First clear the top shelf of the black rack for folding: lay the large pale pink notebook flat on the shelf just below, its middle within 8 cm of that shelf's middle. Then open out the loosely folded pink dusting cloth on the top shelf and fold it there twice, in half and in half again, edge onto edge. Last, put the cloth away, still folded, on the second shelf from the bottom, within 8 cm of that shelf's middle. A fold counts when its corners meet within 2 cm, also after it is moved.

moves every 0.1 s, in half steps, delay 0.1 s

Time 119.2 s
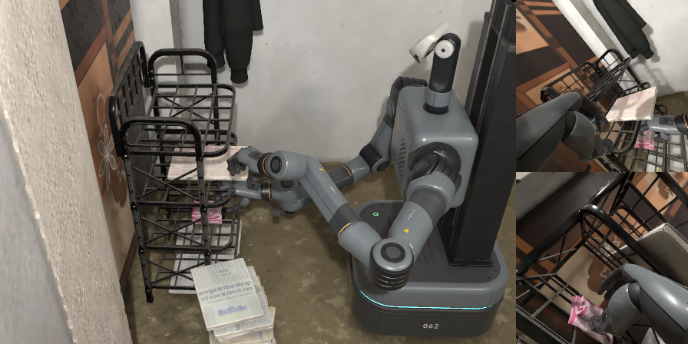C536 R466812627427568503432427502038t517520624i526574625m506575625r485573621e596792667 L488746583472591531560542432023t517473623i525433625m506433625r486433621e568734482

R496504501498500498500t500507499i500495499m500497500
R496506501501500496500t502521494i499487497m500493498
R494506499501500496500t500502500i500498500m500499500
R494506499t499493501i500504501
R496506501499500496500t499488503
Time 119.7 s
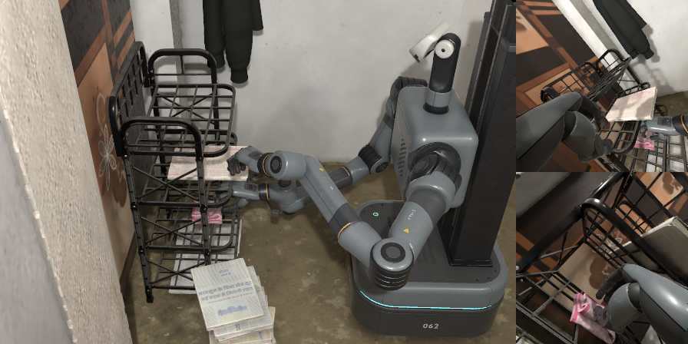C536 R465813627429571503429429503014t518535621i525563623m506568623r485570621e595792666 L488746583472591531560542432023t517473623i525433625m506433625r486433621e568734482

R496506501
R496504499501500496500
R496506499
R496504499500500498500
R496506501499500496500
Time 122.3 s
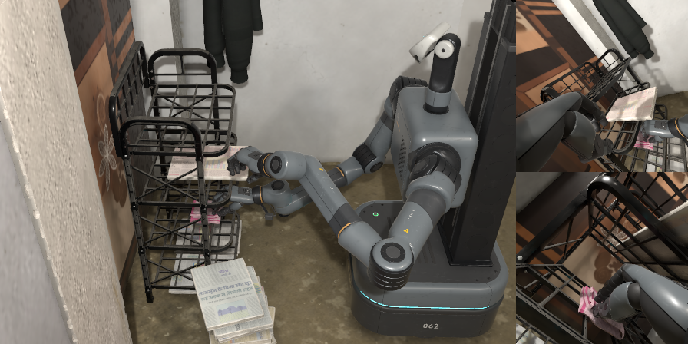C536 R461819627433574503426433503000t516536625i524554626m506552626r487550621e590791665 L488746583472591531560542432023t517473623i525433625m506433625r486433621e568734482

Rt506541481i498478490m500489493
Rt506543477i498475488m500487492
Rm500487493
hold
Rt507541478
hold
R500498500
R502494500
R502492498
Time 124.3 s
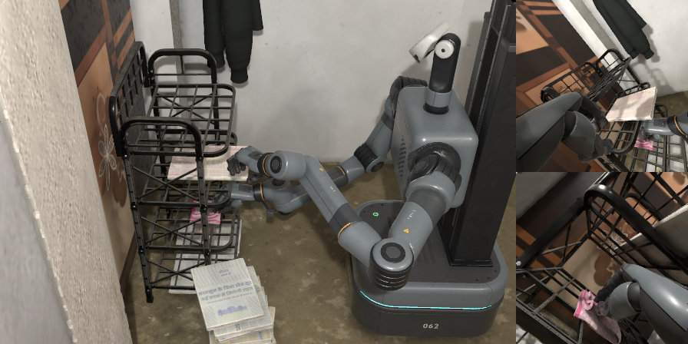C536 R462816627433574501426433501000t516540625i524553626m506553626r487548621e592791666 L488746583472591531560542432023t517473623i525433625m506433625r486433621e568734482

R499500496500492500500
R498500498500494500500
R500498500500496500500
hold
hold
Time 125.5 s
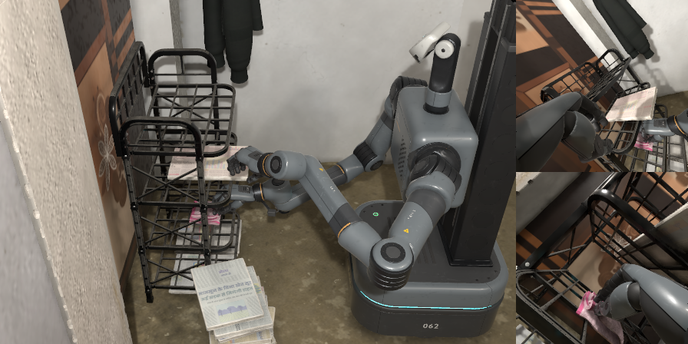C536 R462817626433574497426433496000t516540625i524553626m506553626r487548621e591791667 L488746583472591531560542432023t517473623i525433625m506433625r486433621e568734482

hold
R500500500
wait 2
Ri498476488m500487493
R502498500t505528486i499485493m500494495r500505501
R504496501t502503497i501505500m500508499r499513501
R504496501t501484499i502516499m500515499r498522500
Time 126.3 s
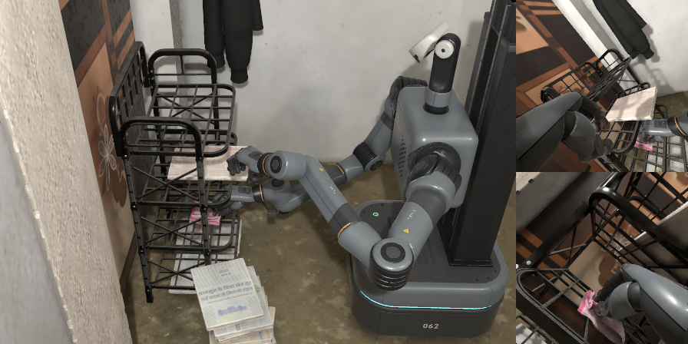C536 R462818626433574497426433497000t516540625i524553626m506553625r487549621e591791667 L488746583472591531560542432023t517473623i525433625m506433625r486433621e568734482

R504496501t501481499i502518499m500514499r498517499
R506496501t501481500i501515499m500512500r499510499
R506496499t500492500i501506500m500506501r500504500
R504494499t500499500i500501500m500502501r500502500
R504494499i500499500e501498508
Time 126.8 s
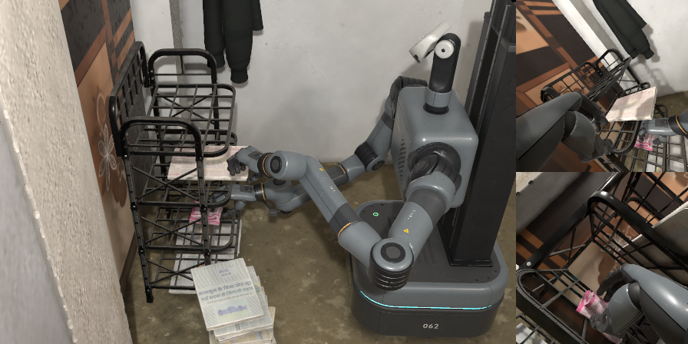C536 R463817626433574497426433497034t517521623i526572625m506571624r485570621e592791668 L488746583472591531560542432023t517473623i525433625m506433625r486433621e568734482

R504496501i500499500
hold
hold
R498502500t500502500i500498500m500497500r500497500
R496504499t500504500i500495500m500494500r500495500
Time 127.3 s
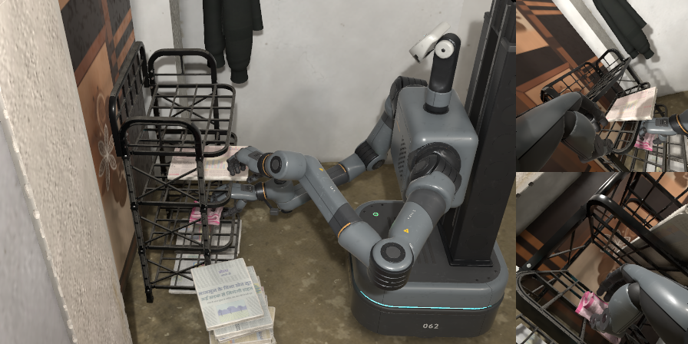C536 R464816626433574497426433497032t517522623i526571625m506571625r485571621e593791669 L488746583472591531560542432023t517473623i525433625m506433625r486433621e568734482

R492506499r500495500
R492506501t500503500i500495500m500494500r500495500
R492506501t500503500i500495500m500494500r500495500
R492506499t500503500i500495500m500494500r500495500
R492506499t500503500i500495500m500494500r500495500
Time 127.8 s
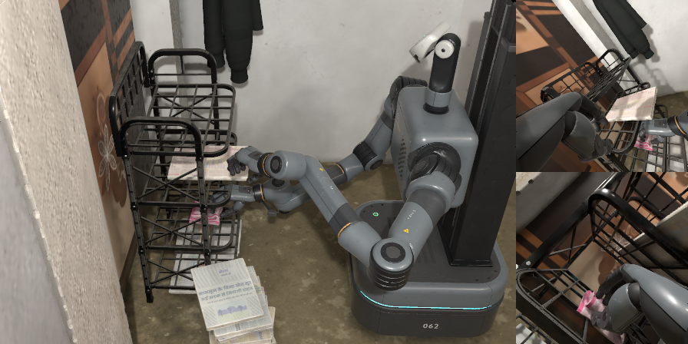C536 R462818626433574497426433497019t517527623i525564625m506562625r486563621e591790668 L488746583472591531560542432023t517473623i525433625m506433625r486433621e568734482

R494504499t500504500i500495500m500494500r500495500
R494504499t500504500i500495500m500494499r500495500
R496502499t500504500i500495500m500494499r500495500
Rt500504500i499495500m500494500r500494500
Rt500504500i499494500r501494500
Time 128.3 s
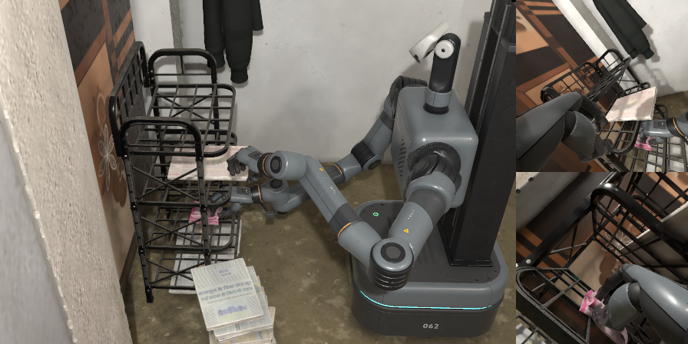C536 R460819625433574497426433496006t517532623i524557625m506553625r487556621e589790668 L488746583472591531560542432023t517473623i525433625m506433625r486433621e568734482

Rt500505500i499494500m500495500r501494500
Rt500506500i499493499r500495500
Rt500504500i500495499m500498499
Rt501518494i499489496m500493496
Rt504532487i499482492m500489494
Rt506541479i498476488m500486492
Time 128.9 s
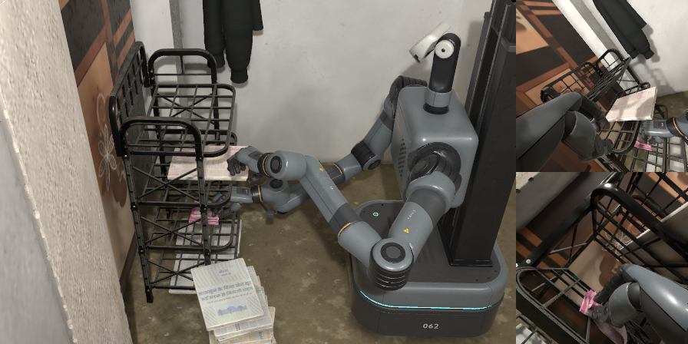C536 R460819625433574497426433497000t516534624i524550625m506550625r487548621e589790668 L488746583472591531560542432023t517473623i525433625m506433625r486433621e568734482

hold
R500498500
R500496500t506539480
R502492498500496500500
R504488499500494500500
R505488497500490500500
R505488497500488500500
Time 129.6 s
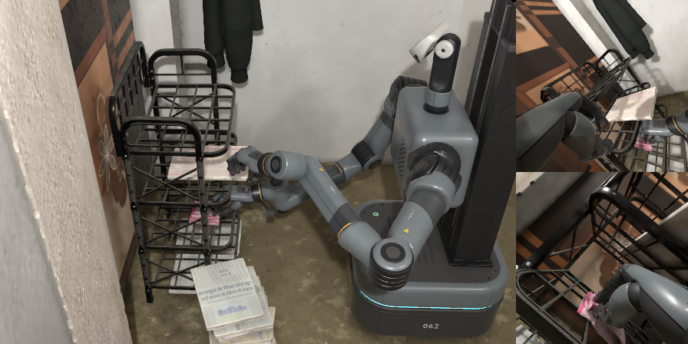C536 R461817625433574495426433495000t516535624i524550625m506550625r487548621e590790669 L488746583472591531560542432023t517473623i525433625m506433625r486433621e568734482

R502490498500490500500
R500496498500492500500t506539480
hold
R500498500500498500500
hold
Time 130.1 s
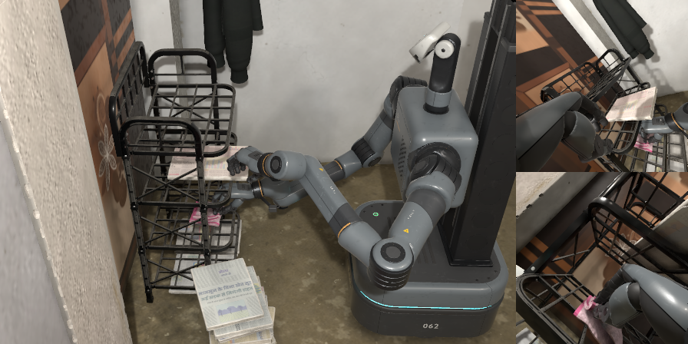C536 R461816624434574490427433489000t516535624i524550625m506550625r487548621e590789671 L488746583472591531560542432023t517473623i525433625m506433625r486433621e568734482

hold
R500502500
R500504500
R500506500
R500508500
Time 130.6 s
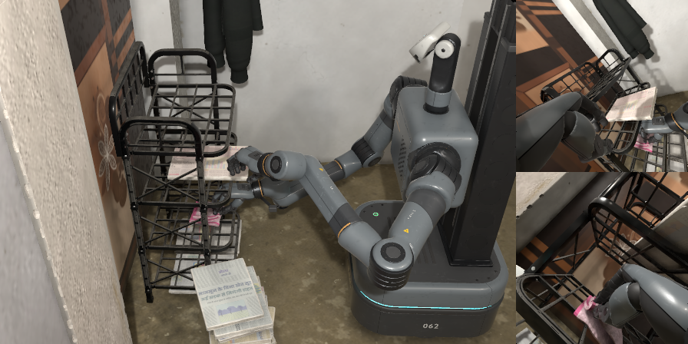C536 R461816624434574490427433489000t516535624i524550625m506550625r487548621e590789671 L488746583472591531560542432023t517473623i525433625m506433625r486433621e568734482

R500510500
R500510500
R498506500
hold
hold
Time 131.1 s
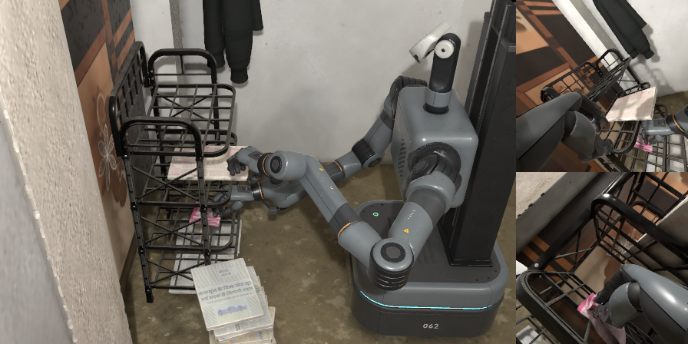C536 R461818624434574490427433489000t516535624i524550625m506550625r487548621e590789670 L488746583472591531560542432023t517473623i525433625m506433625r486433621e568734482

hold
R502500500t505535484i498481491m500490494r500502500
Rt503517493i500496497m500502497r499511501
R504498501t501496499i501514500m500515500r498520500
R506496501t500487500i502519500m500518500r498520500
R506496501t501484501i502520500m500519500r499513499
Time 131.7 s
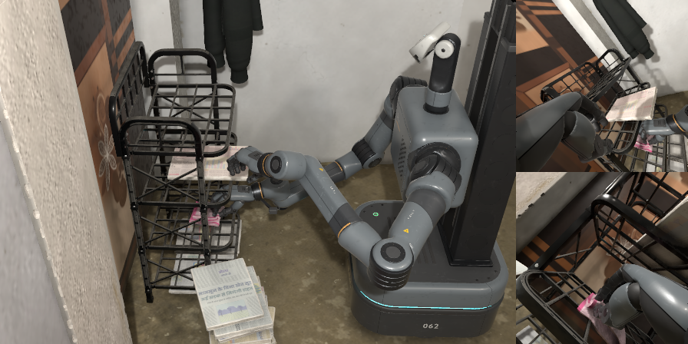C536 R462818624434574490427433489007t517535623i524558625m506559625r486562622e590790670 L488746583472591531560542432023t517473623i525433625m506433625r486433621e568734482

R506496501t500489500i501512499m500510499
R508494501t500497500i500503500m500503500
R510494502i500499500r500501500
R508494501
R506496501
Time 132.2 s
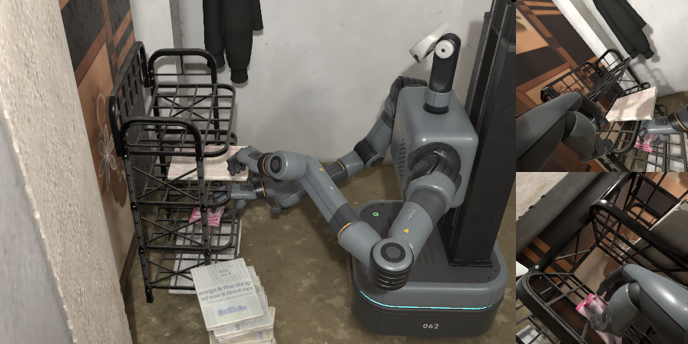C536 R464816625434574490427433489033t517522624i526572625m506571625r485571621e592790672 L488746583472591531560542432023t517473623i525433625m506433625r486433621e568734482

hold
R502498498
hold
hold
R504498501t500497500i500502500m500502500r500503500 Lt500503500i500498499m500498500r500498500
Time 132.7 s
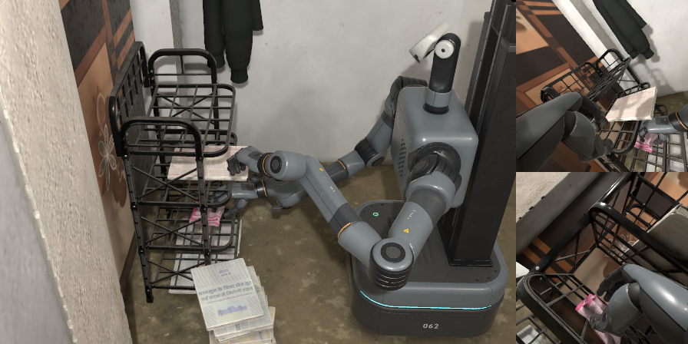C536 R465816625434574490427433489032t517522624i526571625m506571625r485571621e593790672 L488746583472591531560542432023t517473623i525433625m506433625r486433621e568734482

R510496500500502502500t500492500i501508500m500508500r499508500 L502500500t500508500i501493499m500492500r499492500
R521492497499506504500t500487500i501513500m500513500r499513500 L504500499t500513500i501487500m500487500r499489500
R529488497499510508500t500488500i501512500m500512500r499512500 L506500499t500517500i502484500m500484500r499488500
R540484493500514512500 L510498500m500488500r499488499
R552484491500516514500 L512498500
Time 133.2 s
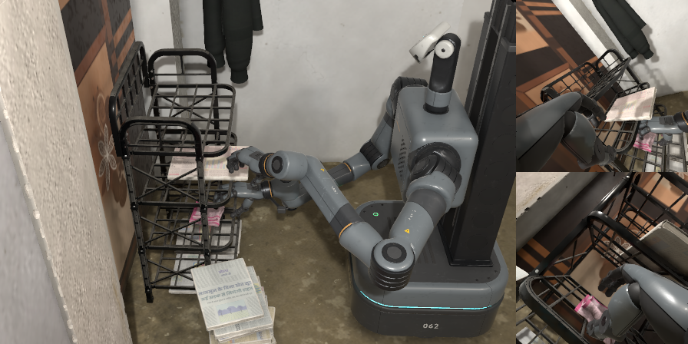C536 R469814624430571493429430493058t517510624i527584625m506584625r484585621e597791671 L489746583472591531560542432054t517488624i527418625m506418625r484420622e569733481

R563482486499516516500 L514500498i500498500
R572484484500514514500 L518500499
R580484483501510508500 L520500499
R584484484501506504500 L520500499
R580486483500504500500 L518500499
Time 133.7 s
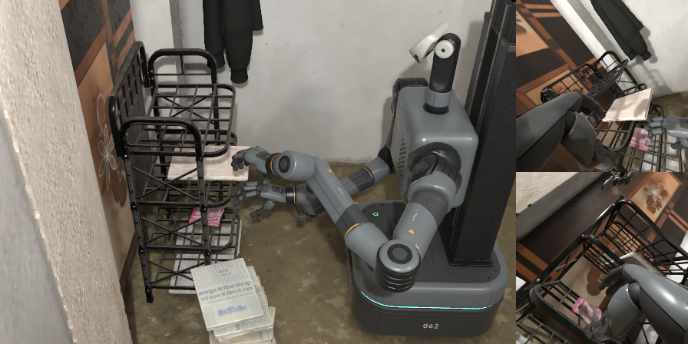C536 R488809621423563502437423502061t517508624i527586625m506586625r484586621e613794669 L494746583471591531560542432062t517493623i527414625m506414625r484414621e571733480

R569488485 L514500498
R551492488500500498500 L510498500
R532496493 L506498501
R515498496500500498500 L504500501
R504498499
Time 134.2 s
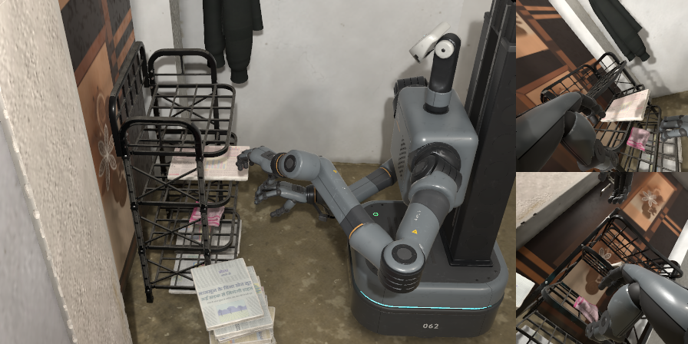C536 R502806619423564503436423502061t517508624i527586625m506586625r484586621e627793669 L497746583471591531560542432062t517493623i527414625m506414625r484414621e573732478

hold
hold
hold
hold
hold
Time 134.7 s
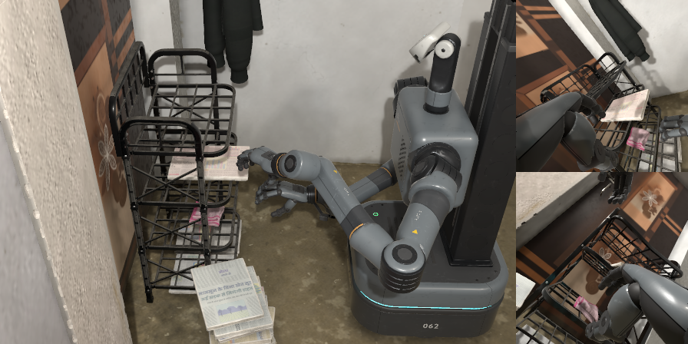C536 R502806619423564503436423503061t517508624i527586625m506586625r484586621e627792668 L497746583472591531560542432062t517493623i527414625m506414625r484414621e573732478

hold
hold
hold
hold
hold
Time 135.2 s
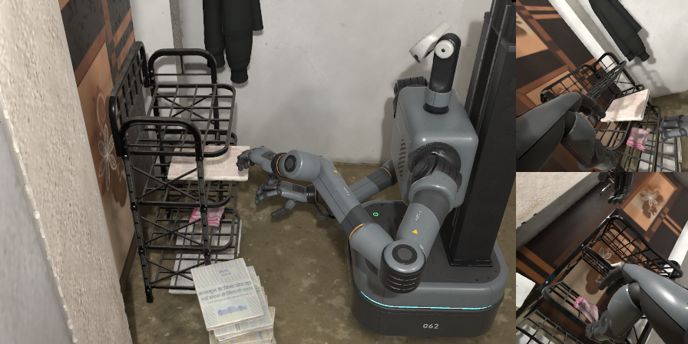C536 R502806619423564503436423503061t517508624i527586625m506586625r484586621e627792668 L497746583472591531560542432062t517493623i527414625m506414625r484414621e573732478

done
